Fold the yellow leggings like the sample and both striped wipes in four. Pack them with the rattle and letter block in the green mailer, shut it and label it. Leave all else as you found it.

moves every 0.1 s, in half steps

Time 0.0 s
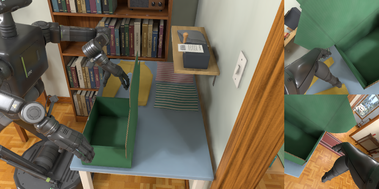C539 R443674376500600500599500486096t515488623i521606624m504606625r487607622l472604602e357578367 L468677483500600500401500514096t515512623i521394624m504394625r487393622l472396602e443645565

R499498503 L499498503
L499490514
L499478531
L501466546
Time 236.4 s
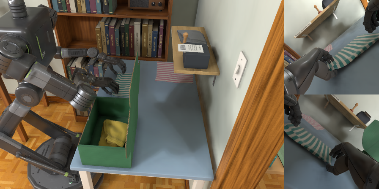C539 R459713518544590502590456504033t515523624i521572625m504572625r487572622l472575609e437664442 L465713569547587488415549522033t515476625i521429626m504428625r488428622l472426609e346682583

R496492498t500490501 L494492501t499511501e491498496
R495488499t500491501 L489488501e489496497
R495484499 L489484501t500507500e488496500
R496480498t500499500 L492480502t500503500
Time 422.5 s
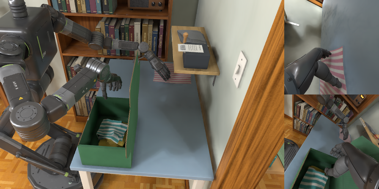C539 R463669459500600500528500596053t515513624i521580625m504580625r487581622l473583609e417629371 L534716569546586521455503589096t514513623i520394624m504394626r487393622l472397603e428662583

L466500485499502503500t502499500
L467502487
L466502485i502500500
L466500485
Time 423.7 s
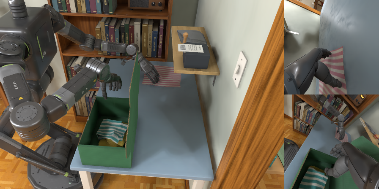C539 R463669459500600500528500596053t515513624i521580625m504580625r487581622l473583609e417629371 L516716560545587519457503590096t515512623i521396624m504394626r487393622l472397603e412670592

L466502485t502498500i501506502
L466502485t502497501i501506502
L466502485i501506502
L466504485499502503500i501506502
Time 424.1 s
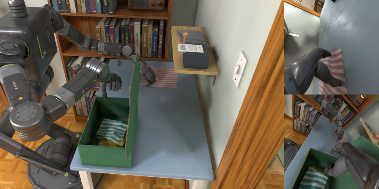C539 R462669459500600500528500596053t515513624i521580625m504580625r487581622l473583609e417629371 L510716558544588519456503590096t516509623i520400626m504394626r487393622l472397603e407672594

L464504486
L465504488
L465504488i502502500
L467506487i502500500
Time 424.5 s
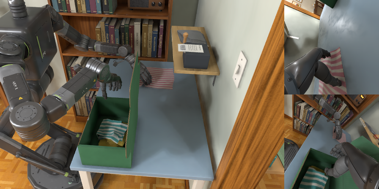C539 R462669459500600500528500596053t515513624i521580625m504580625r487581622l473583609e417629371 L503716555544588518457503590095t516509623i520403627m504394626r487393622l472397603e403673596

L466506485
L466506485500502504500i502499500
L469504486
L479504491i503500500
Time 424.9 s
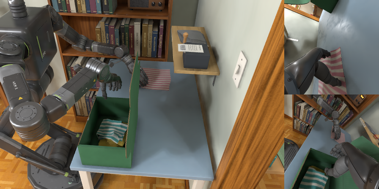C539 R462669459500600500528500596053t515513624i521580625m504580625r487581622l473583609e417629371 L498716552543588517458503590096t516509623i520401626m504394626r487393622l472397603e399674597

Li503500500
L496506500i503500500
hold
Li502500500
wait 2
Li502501500
hold
Li501502501
Li501503501
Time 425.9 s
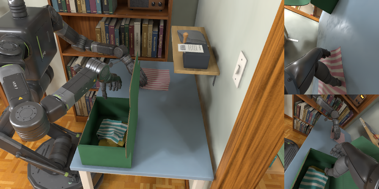C539 R462669459500600500528500596053t515513624i521580625m504580625r487581622l473583609e417629371 L497716551543589517458503590096t515509623i521400625m504394626r487393622l472397603e398674597

hold
Lt502499500
hold
Li501503501
hold
Li501504501
hold
hold
R501498502
Lt501500500i502503501
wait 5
Li502502500
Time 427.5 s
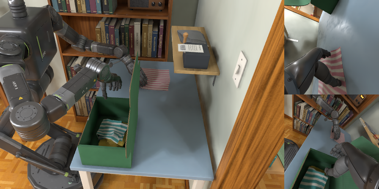C539 R463669459500600500528500596053t515513624i521580625m504580625r487581622l473583609e417629371 L497716551543589517458503591096t516509623i521401626m504394626r487393622l472397603e398674597

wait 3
Li501503501
Li501504501
Lt502500500
Li501505502
hold
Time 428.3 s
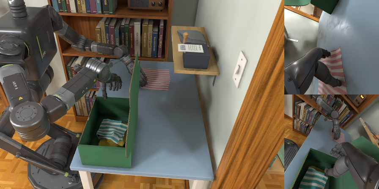C539 R463669459500600500528500596053t515513624i521580625m504580625r487581622l473583609e417629371 L497716551543589517458503591096t516509623i521401626m504394626r487393622l472397603e398674597

Li501505501
hold
Li502502500
L494504501
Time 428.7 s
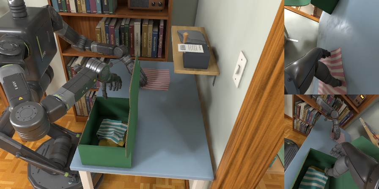C539 R463669459500600500528500596053t515513624i521580625m504580625r487581622l473583609e417629371 L497716551543589517458503591096t516509623i521402626m504394626r487393622l472397603e398674597

L490504499
L488504495
L485504495
L479504491t502499500
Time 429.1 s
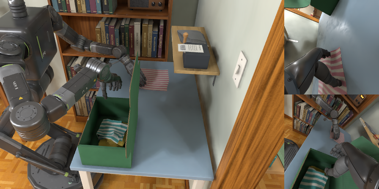C539 R463669460500600500528500596053t515513624i521580625m504580625r487581622l473583609e417629371 L495716550543589517458503590096t517509623i521402626m504394626r487393622l472397603e397674598

L471504489
L467504487
L466504485499500503500
L466504485
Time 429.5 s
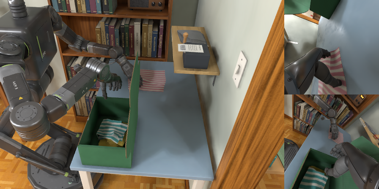C539 R463669459500600500528500596053t515513624i521580625m504580625r487581622l473583609e417629371 L489716547543589517457503590095t517508623i521402626m504394626r487393622l472397603e393675598

L466504485t501499501
L466504485t501500500
L466504485502502503500i501502501
L466504485
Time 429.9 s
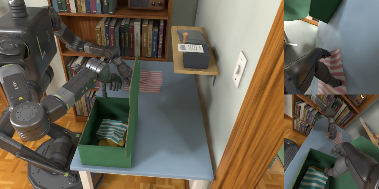C539 R463669459500600500528500596053t515513624i521580625m504580625r487581622l473583609e417629371 L483716544542589517458503591095t517508623i521402626m504394626r487393622l472397603e389676599

L467504487
L467504487499500503500i501502500
L467504487i501501500
L466504485i502500500
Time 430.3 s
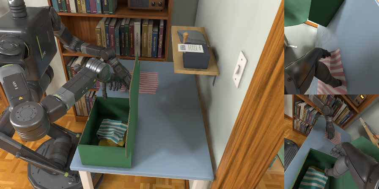C539 R463669459500600500528500596053t515513624i521580625m504580625r487581622l473583609e417629371 L477716542542590516458503591095t517509623i520403626m504394626r487393622l472397603e385676599

L466504485i502499500
L466504485
L467504487500502504500
L467504487i501500500
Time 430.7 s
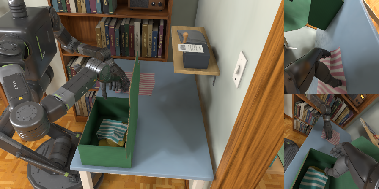C539 R462669459500600500528500596053t515513624i521580625m504580625r487581622l473583609e417629371 L470716538541590515458503591096t517508623i521401626m504394626r487393622l472397603e381677599

L466504485
L466504485
L466504485e473508490
L467504487499500503500
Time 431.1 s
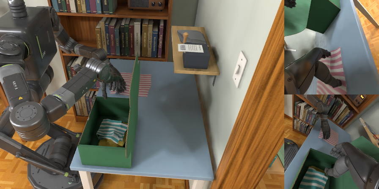C539 R462669459500600500528500596053t515513624i521580625m504580625r487581622l473583609e417629371 L464716535540590515459503591096t517509623i521400626m504394626r487393622l472397603e376678598

L466504485t501499500
L466504485t501498501
L468504484
L469504486
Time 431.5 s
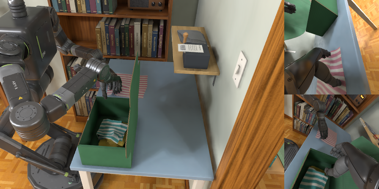C539 R462669459500600500528500596053t515513624i521580625m504580625r487581622l473583609e417629371 L458716533540590515458503591096t516508623i521400626m504394626r487393622l472397603e372679597

L470504487499502503500
L479504491t503500500
L491504496
L497504499501500502500
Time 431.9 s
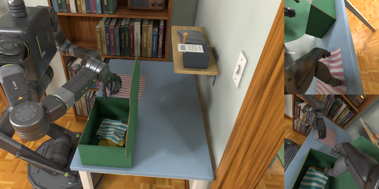C539 R462669459500600500528500596053t515513624i521580625m504580625r487581622l473583609e417629371 L454716531539591514459503591096t516508623i521400626m504394626r487393622l472397603e369679597

hold
Lt503500500
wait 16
Lt502500500
hold
hold
hold
hold
hold
hold
hold
hold
hold
hold
hold
hold
hold
Li501502500
hold
hold
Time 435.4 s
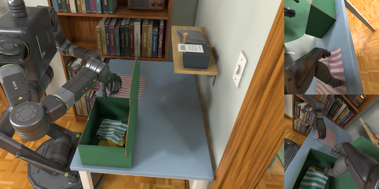C539 R462669459500600500528500596053t515513624i521580625m504580625r487581622l473583609e417629371 L454716531539591514459503591096t516509623i521401626m504394626r487393622l472397603e369679597

L501496502t502492503i501508503m500507500r500505500l500504502
R500498504500502500500t500499500i500502500m500502500r500501500l500501500 L502488503
R500498523500510500500 L503482505t501494502m500505500r500504500
R500498544500518500500r500501500l500501500 L504478502t499500501i500499500r500503500
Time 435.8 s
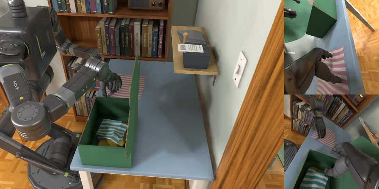C539 R462669462500600500532500595055t515512624i521582625m504582625r487582622l472584609e418629371 L454714531539591515459503591082t518502626i522408628m504401626r488398622l473403606e370679597

R501498557500524500500 L505478501t497503499i499493498
R500500560500526500500 L505478504500498500500t497501499m500502500l500503501
R499500558500526500500e541506536 L512478516496490505500t498494499i499501498m500508500r500506500l500505502
R498498557500524500500 L519476529493480508500t500492499i500503498m500510500r500510500
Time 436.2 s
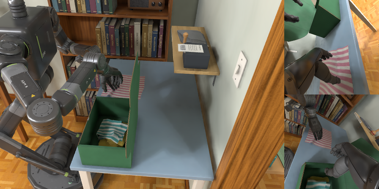C539 R462669473500600500548500588055t515512624i521582625m504582625r487582622l472585609e425631378 L456710533537592515455503589079t515500625i521406627m504406626r488404622l473410609e372678598

R498498557500524500500 L525476539491474512500t500497500i500504498m500504500r500504500l499500500
R501500557500526500500 L525476539492472514500t500498500i500500499m500503500r500504500
R503510554500526500500 L524476542492472514500m500501500
R507518549500528500500 L523476540492472514500t500494500i500501500
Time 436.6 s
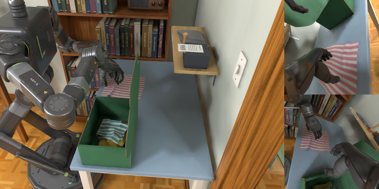C539 R463670484500600500562500578055t515512624i521582625m504582625r487582622l472585609e434634387 L460705541525596515439504579073t515496625i521408625m504410626r488409622l473411609e374678598

R507524544500528500500 L524476542491472512500t500499500i500502500e516504496
R509524543500528500500 L526476541493472511500t500498500i500502500m500502500r500505500l500502500e517504493
R509524543500528500500 L525488539492474509500t500494500i500505500m500504499r500506500l500503500
R509524543502530499500 L528498541491474508500t500497500m500505500r500503500l499502500
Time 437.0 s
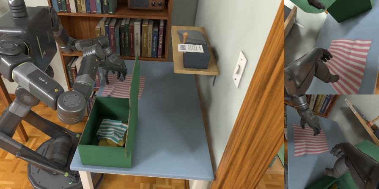C539 R464675493499600500577500564055t515512624i521582625m504582625r487582622l472585609e439639398 L465702549515598513425503566064t515491625i521412625m504413625r488414622l474416611e377678598

R509524543500528500500 L528506541491474508500t500497500i500505500m500505500r500504500l499499499
R509524543499528498500 L528504541490474506500t500502500i500501500m500500501l499498498
R509524543499528498500 L528506541490474506500t500496500i500503500m500501500
R508526542500528500500 L528506541490474506500t500499500m500502500l499495498
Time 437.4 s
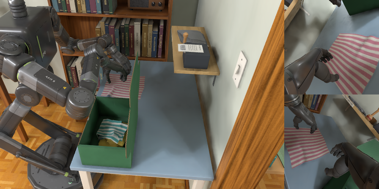C539 R466680502500600500588500548055t515512624i521582625m504582625r487582622l472585609e443645410 L470704557509599507414504551059t515489625i521416625m504416626r488417622l473416609e378678597

R506532535500528500500 L527506540490474506500t500498500m500502500l500499499
R506540531502526499500 L526504541490474506500t500493499i500505500m500504499l500501500
R506546527501524497500e500526544 L527504542490474506500t500498500i500501500m500501500
R505546525501524497500e497524543 L526504538491476505500t500501500
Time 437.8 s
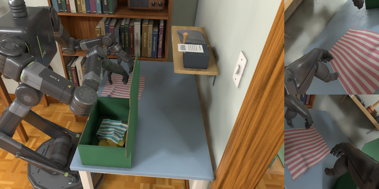C539 R468688509500600500595500532055t515512624i521582625m504582625r487582622l472585609e443650420 L475705566503600501406503535052t515486624i521419625m504419625r488417622l472415609e380679596

R505546525501526497500 L516502523495484503500
R505544525501526497500 L507500508
R505546525500524500500 L500498500
R505546525500524500500
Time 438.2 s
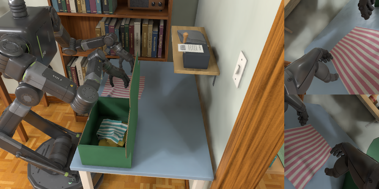C539 R469698514501600500599499515055t515512624i521582625m504582625r487582622l472585609e442656429 L477706568503600499405503530055t515488625i521418625m504418626r488417622l472415609e381679596

R505546525500526500500
R505542525501524497500
R502526515501516497500
hold
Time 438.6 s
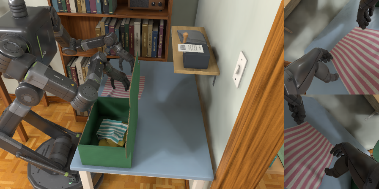C539 R470705518502600500600498501055t515512624i521582625m504582625r487582622l472585609e439661438 L477705568503600499405503530055t515488625i521418625m504418626r488417622l472415609e381679596

R499500498
hold
hold
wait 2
R501498497 L501500497
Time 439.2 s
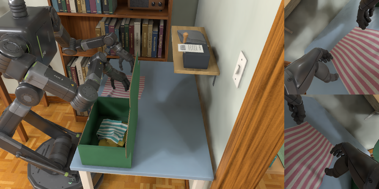C539 R470705518502600500600498501055t515512624i521582625m504582625r487582622l472585609e439661438 L477705568503600499405503530055t515488625i521418625m504418626r488417622l472415609e381679596

hold
hold
hold
R501508497 L499506498
R501520495e501500497 L498518497
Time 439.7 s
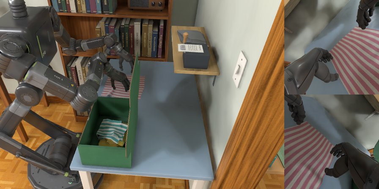C539 R470706518502600500600498501055t515512624i521582625m504582625r487582622l472585609e439661438 L477707568503600499405503530055t515488625i521418625m504418626r488417622l472415609e381679595

R500526493 L497524495501498502500
R501526495500498500500 L498524497
R501526495 L498524497500498500500
R501526495 L498524497
